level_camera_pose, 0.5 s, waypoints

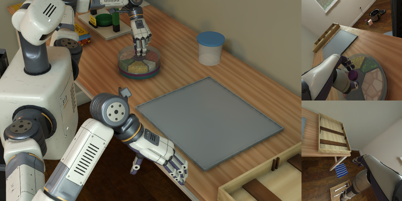R 11 822 825, 0 100 0, 100 0 -10, 96, tips 15 -12 123, 21 106 124, 4 106 125, -13 107 122, -28 104 102. L -63 1065 1817, 0 100 0, -34 0 94, 41, tips 15 -19 124, 24 -75 125, 5 -75 125, -10 -42 57, -22 -41 51. Base. Camera 1156, 0 59 81, 100 1 0
R503706456500600500600500490096t500500500i500500500m500500500r500500500l500500500 L484766704500600500466500594041t500500500i500500500m500500500r500500500l500500500 B500500500

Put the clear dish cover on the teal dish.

L484762704500600500467500594047t500504500i500498500m501497500r500502508l501503508
